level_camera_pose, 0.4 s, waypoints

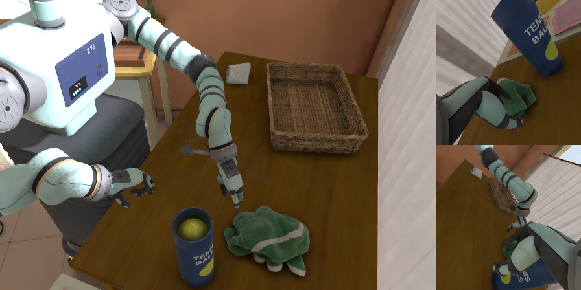R -169 547 394, 12 99 8, 84 -14 52, 28, tips 13 11 105, 13 65 105, 5 37 63. L 32 641 452, 2 100 -4, -49 4 87, 24, tips 13 -12 105, 13 -62 105, 5 -37 63. Base. Camera 1514, 0 70 71, 100 0 0
R458637348512599508584486552028t500500500i500500500m500500500 L508660363502600496451504587024t500500500i500500500m500500500 B500500500

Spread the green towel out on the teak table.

R458637348512599508584486552026t500503500i500501500m500500499 L509670354503600495452505587013t500489499i501509499m500500498
